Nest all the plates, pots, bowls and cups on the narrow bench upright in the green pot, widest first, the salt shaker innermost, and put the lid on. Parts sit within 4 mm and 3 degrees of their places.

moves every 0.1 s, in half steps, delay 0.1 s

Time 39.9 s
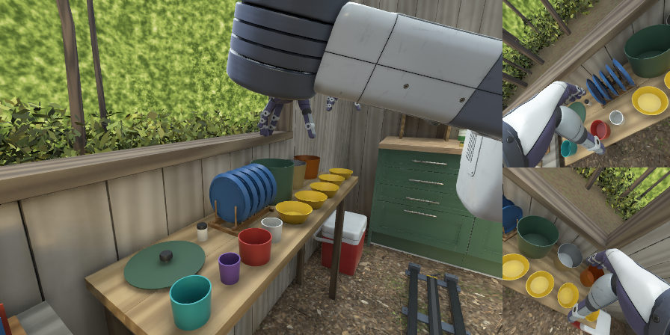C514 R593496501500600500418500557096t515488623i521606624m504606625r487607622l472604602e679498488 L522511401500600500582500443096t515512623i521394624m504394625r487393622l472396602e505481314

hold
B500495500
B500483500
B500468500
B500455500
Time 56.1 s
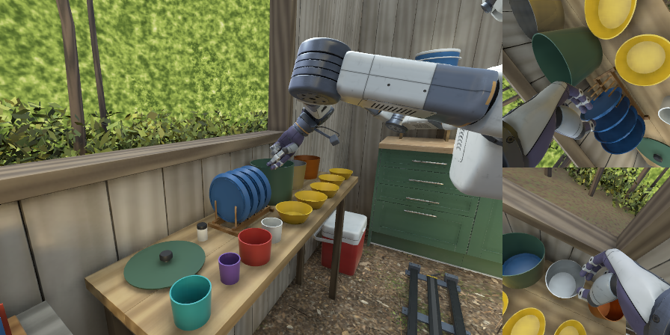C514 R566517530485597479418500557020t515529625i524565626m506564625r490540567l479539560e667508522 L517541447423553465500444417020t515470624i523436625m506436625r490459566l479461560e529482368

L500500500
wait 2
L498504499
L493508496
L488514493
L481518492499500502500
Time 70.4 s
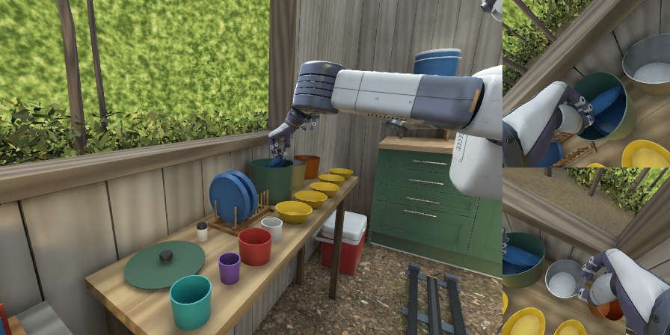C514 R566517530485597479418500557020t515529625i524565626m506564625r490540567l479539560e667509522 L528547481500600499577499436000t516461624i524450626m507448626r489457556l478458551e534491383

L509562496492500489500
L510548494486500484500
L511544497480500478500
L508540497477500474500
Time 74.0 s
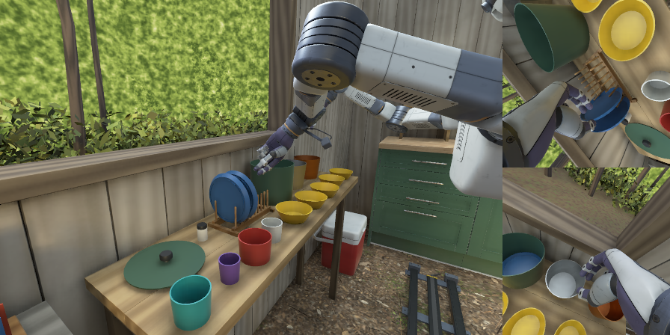C514 R566517530485597479418500557020t515529625i524565626m506564625r490540567l479539560e667508522 L505541430423552464501444417020t515471625i524436625m506436625r490459566l479461560e528475352

hold
L500500500
L498502499
L496504498
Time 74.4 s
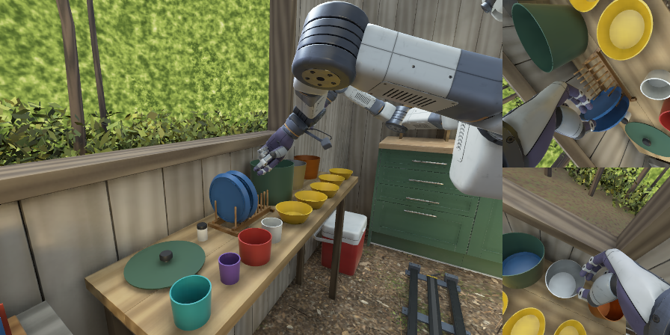C514 R566517530485597479418500557020t515529625i524565626m506564625r490540567l479539560e667508522 L505541430423552464501444417020t515471625i524436625m506436625r490459566l479461560e528476352

L491508495
L486514493
L480520492500502500500
L476524490
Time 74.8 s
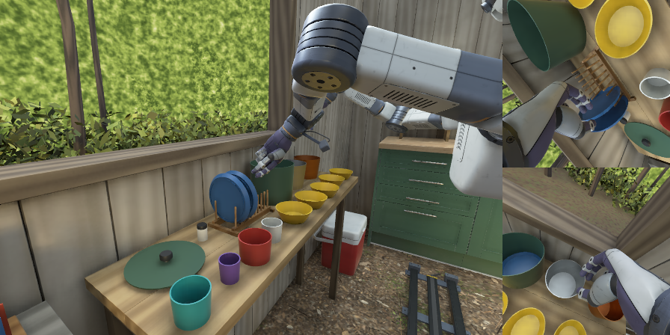C514 R566517530485597479418500557020t515529625i524565626m506564625r490540567l479539560e667508522 L502544429423552464501444417020t515471625i524436625m506436625r490459566l479461560e527477350

L476524490
L477524488
L481522490t500494500i500505500m500505500
L484514492
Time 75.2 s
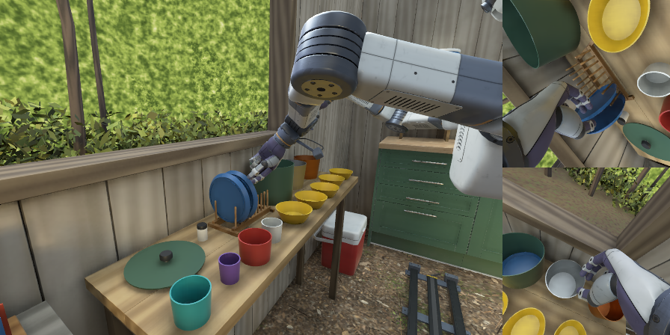C514 R566517530485597479418500557020t515529625i524565626m506564625r490540567l479539560e667508522 L497549426423552464500444417014t515468625i524439626m506439625r490459566l479461560e526480348

L491508495t500494500i500506500m500505500
Lt500495500i500506500m500505500
Lt500495500i500506500m500505500
Lt500495500i500506500m500505500
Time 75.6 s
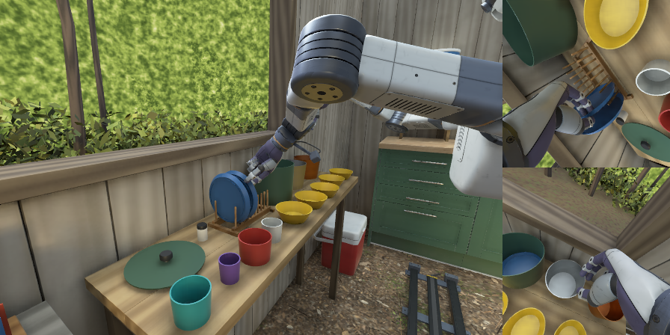C514 R566517530485597479418500557020t515529625i524565626m506564625r490540567l479539560e667508522 L497550426423552464500444417002t515462625i524445626m506444626r490459566l479461560e526481347

Lt500495500i500505500m500503500
Lt500494497i499503498m500503498l500500499
L498492499t500492497i499503498r500500498l500500498
L498478499t501488496i498507498m500506498r500500497l501500497
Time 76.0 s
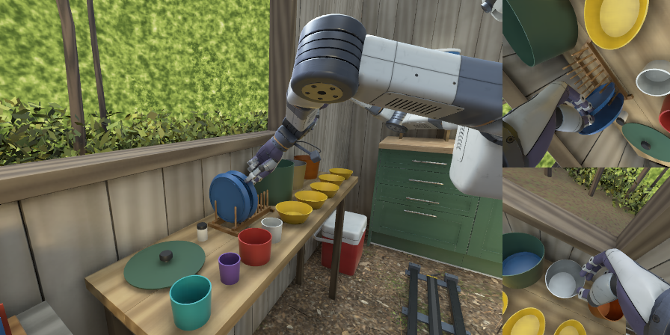C514 R566517530485597479418500557020t515529625i524565626m506564625r490540567l479539560e667508522 L497549426423552464500444417000t515461625i524447626m506445625r490459566l478461559e526481347

L500454500t501488496i499507498
L502428501t501488496i498508497m499508497r500500497l501500497e509462491
L504414505501498498500t501487496m499509496r500500497e513454493
L506412510504494497500t502484495
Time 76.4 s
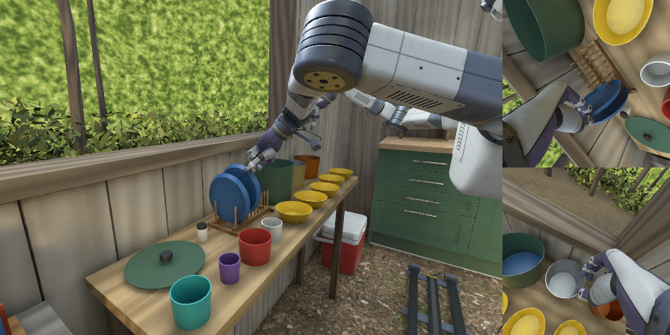C514 R566517530485597479418500557020t515529625i524565626m506564625r490540567l479539560e667508522 L497537426423553464501445417000t514461625i523451625m506446626r490460562l479461555e528474346

L513420527511486492500t503482493r500499498l500499498
L523432546520476488500t504480492m499509495
L534444565530466482500
L541452580536458478500t504479492i499505498m498511494r499499498l500499499
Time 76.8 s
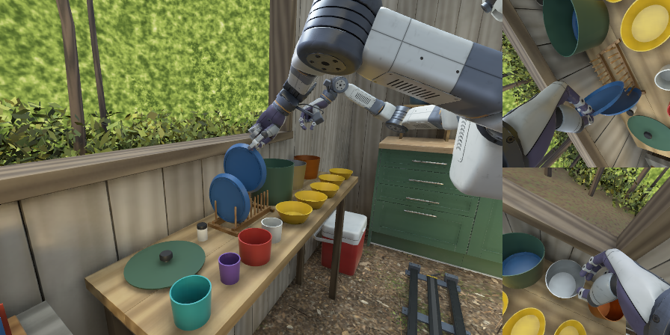C514 R566517530486597479418500557020t515529625i524565626m506564625r490540567l479539560e667508522 L503522436436566461512458410000t514461625i523451625m507446626r490459560l479460554e530470351

L546458588538454475500t505478492l500499498e516486569
L548460589541452474500e518488568
L546460585541452474500t505477491i499506497m500512494r500499498e518490559
L547460583541454474500e519494558
